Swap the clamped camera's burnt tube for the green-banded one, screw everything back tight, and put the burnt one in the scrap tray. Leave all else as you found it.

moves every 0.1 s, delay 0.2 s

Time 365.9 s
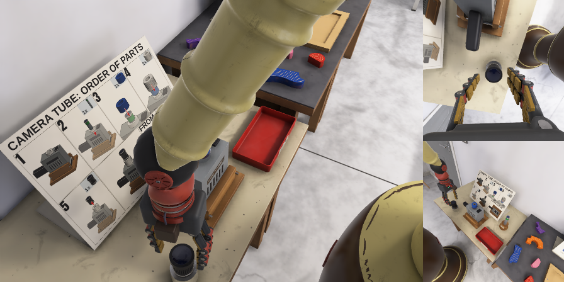C549 R485653320499600500597501477072e545497311

R505452525500503499500
R508464539500505499500
R509477549500507500500
R509489554500507500500
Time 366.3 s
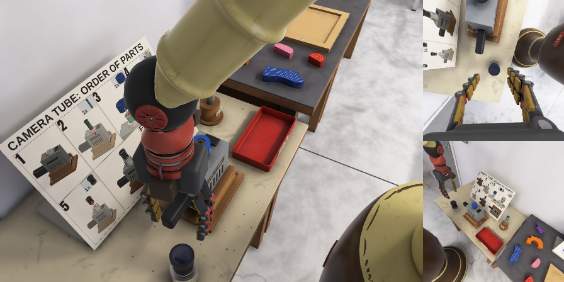C549 R486629327499600500597500474071e561487312

R510496556501507499500
R511499556501507499500
R511500555501508500500
R511503553501508500500
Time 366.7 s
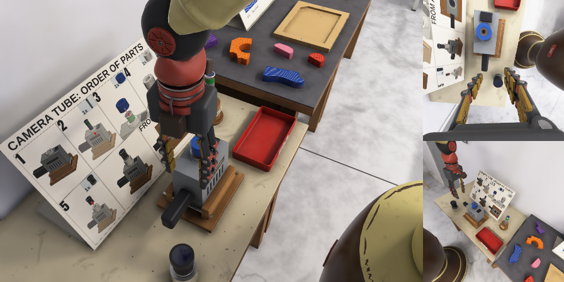C549 R490625350500600499593500464056e562487320

R510510548502507500500
R507520531502505500500
R503528513501503500474
R502526502
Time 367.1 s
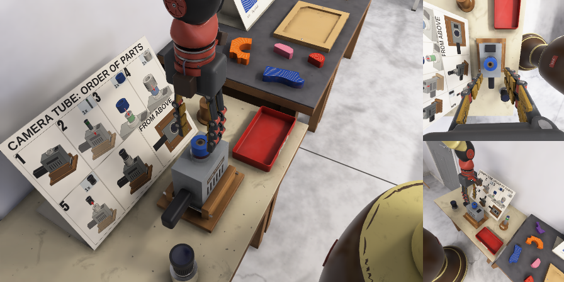C549 R493627369499600499589500455056e560489327

R502518500501501500500
R502507500
R502502500
hold
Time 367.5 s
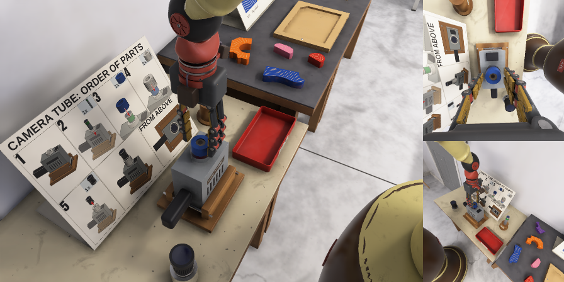C549 R493637372500600500588500453050e555493332

hold
hold
hold
R502500500
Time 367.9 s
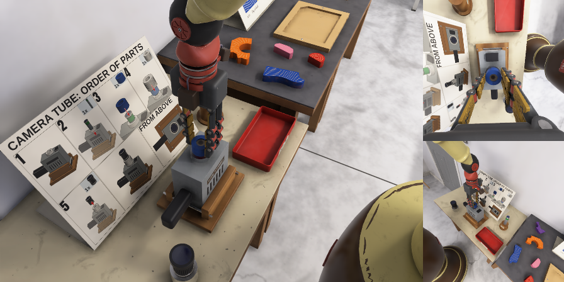C549 R494638372500600500588500452039e555494332

hold
hold
R502489500
R502479500
R502471498
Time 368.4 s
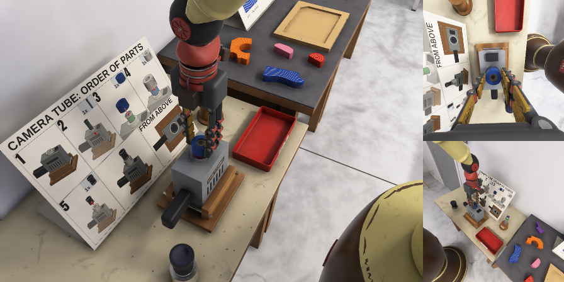C549 R494638372500600500588500452039e555494332

R503472493
R504479480
R505488466
R507494454
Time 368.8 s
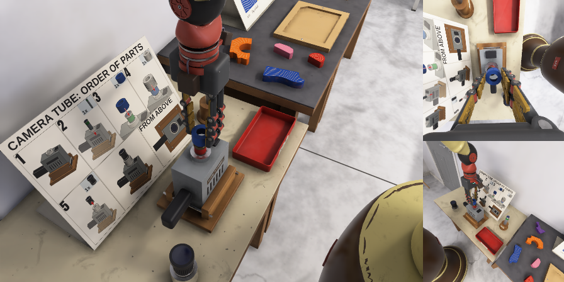C549 R494627370499600500588501452039e560489328

R509498448
R510501445
R510506447
R508520455499500500500
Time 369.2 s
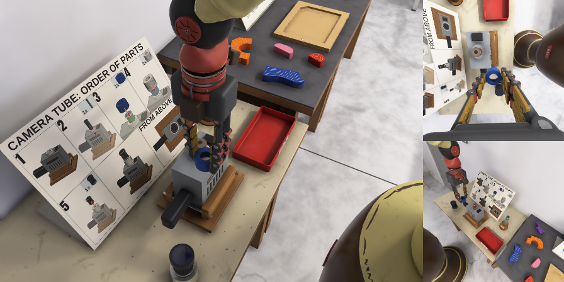C549 R497626350500600501588501452039e566486319

R507536465
R504548480
R502553493
R502556499
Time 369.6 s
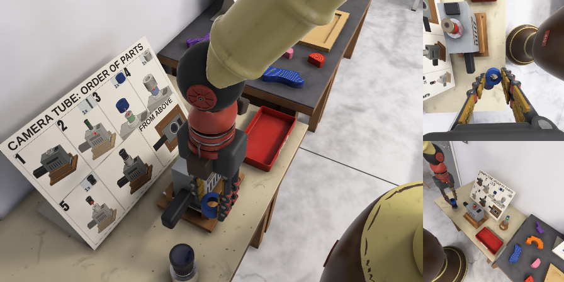C549 R500640332500600501588500452039e562488314

R502555500
R502553500
R502549500
R502540501
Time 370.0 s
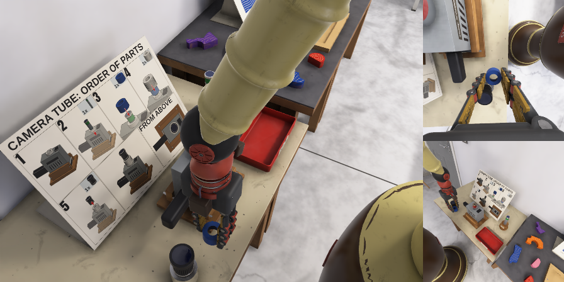C549 R500661331501600500588499452039e549497318

R502530501
R502520501
R502514500500500501515
hold
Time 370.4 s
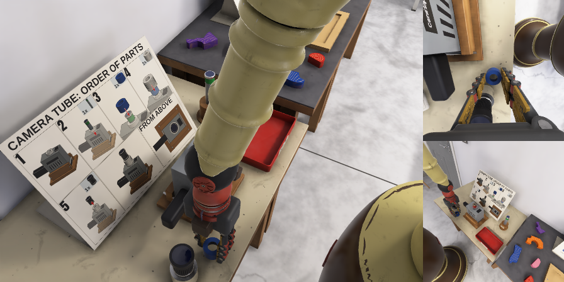C549 R500677331500600500588500452039e536509321

R501501500
R501498500500500500500
hold
hold
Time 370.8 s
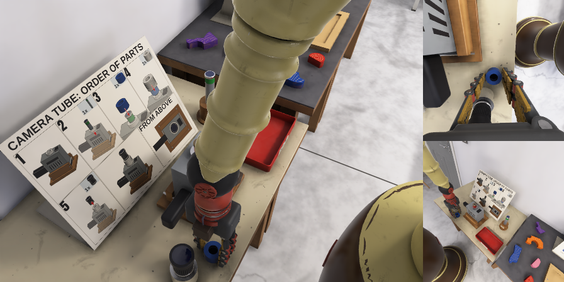C549 R500679331500600500588500452049e534512322

hold
hold
R501487501
R501474501
R501461500
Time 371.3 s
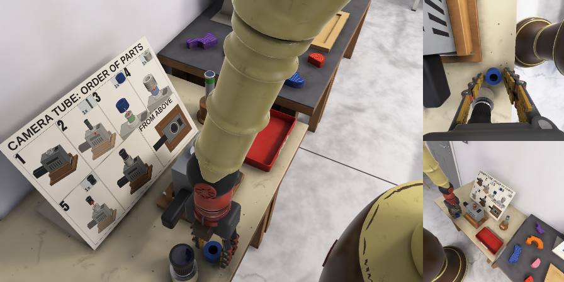C549 R500678331500600500588500452054e535511322

R501454500
R501448500
R500444501
R500442501
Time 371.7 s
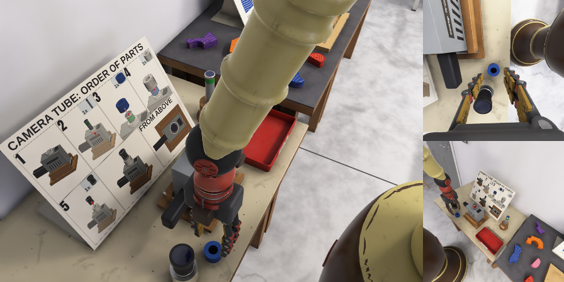C549 R500660331499600500588501452054e548498318

R500443504500500499492
R499446513
R498452524
R495465539
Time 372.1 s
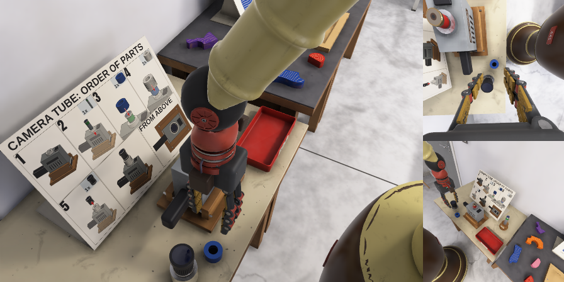C549 R500636334499600500588501452053e564487314

R493480550
R492491555
R493498556
R494503554
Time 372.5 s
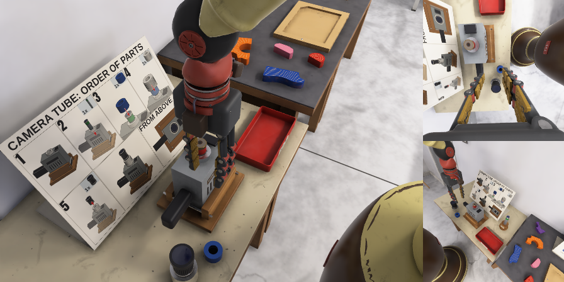C549 R497627349500600499588500452046e567485317

R495509548
R497519531
R500528514501500500472
R501526503
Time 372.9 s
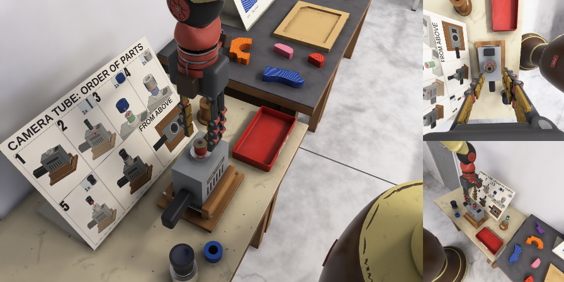C549 R494631371500600499588499452046e558491329

R501518500
R501508500
R502502500
hold
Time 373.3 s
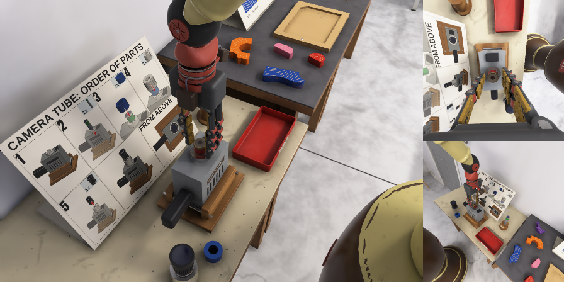C549 R493639372500600500588500452039e554494332

R502499500
hold
hold
R502487500
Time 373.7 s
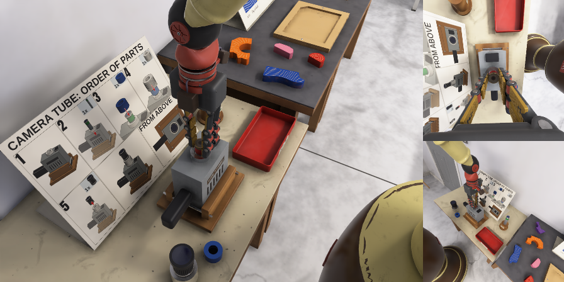C549 R493640372500600500588500452026e554494332

R502473500
R502461500
R502455500
R501453501
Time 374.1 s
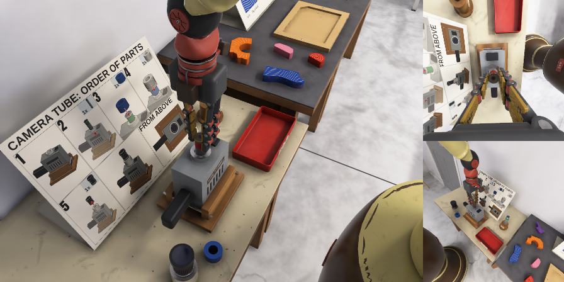C549 R494630372500600500588500452026e559490329

R501453501
R501454501
R504456504501500500500
R516471515505500497500
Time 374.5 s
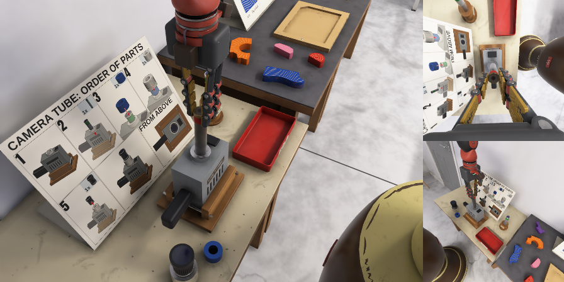C549 R494613372500600500588500452026e565486325

R529487527510500494500
R538502534513500492500
R541509537514500492500
R541517537515500492500
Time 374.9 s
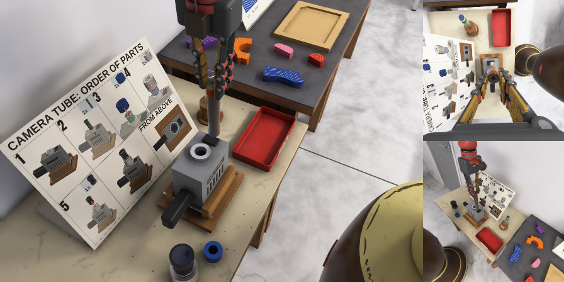C549 R504604381506599512588500453026e573482321

R539523535515500492500
R535531531514500492500
R531538527513500493500
R527544523512500494500
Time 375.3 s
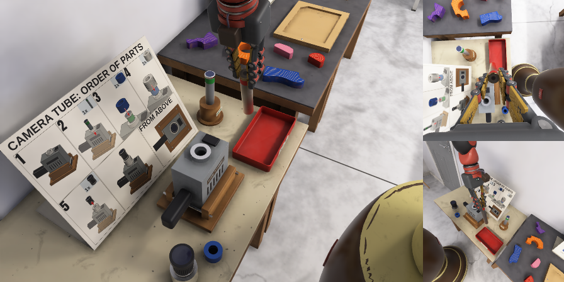C549 R519614396517594531588500452026e572484324

R524546520511500495500e475520524
R522544518510500495500e474522525
R519540516509499496500
R516532512507499497500
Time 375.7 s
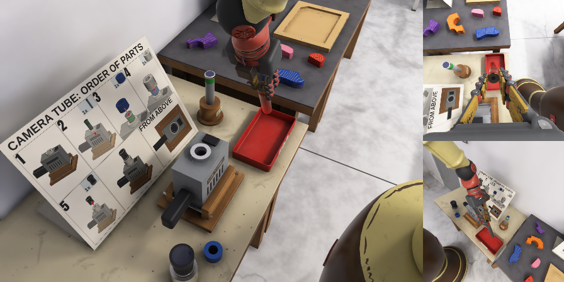C549 R528630405524587543588500452026e565490330

R512521508505499498500
R507511504503500499500
hold
hold
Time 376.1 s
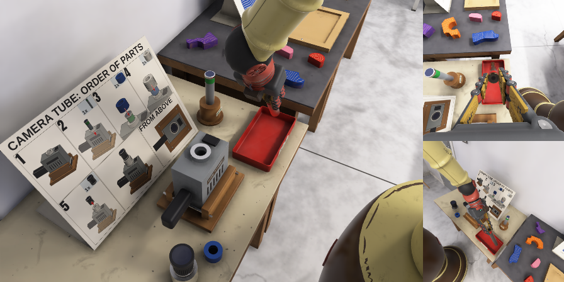C549 R534643410527582551588500452026e559498337

hold
hold
hold
R501508499
R501517499
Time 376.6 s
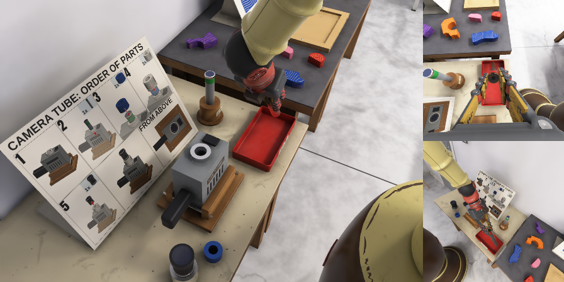C549 R534643410528581551588500452026e558499337

R501521498499500500500
R499519497497500502500
R497518492494500504500
R495516488491500506500
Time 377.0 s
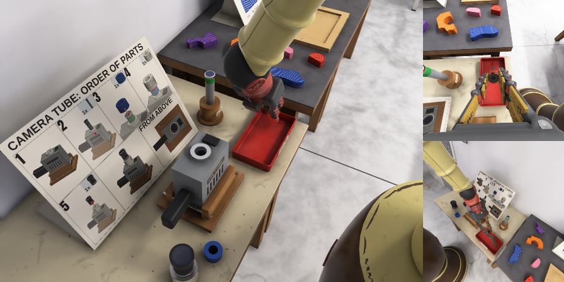C549 R534652409527583549588500452026e555504341

R494518485487500507500
R494522485485500508500
R494524487484500509500
R495525488484500509500
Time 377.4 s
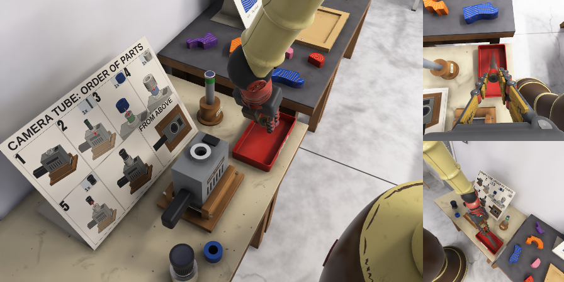C549 R531658404521590538588500452026e554504343

R497527491485500509500
R498528493485500509500
R499526496486500508500
R500522498487500507500
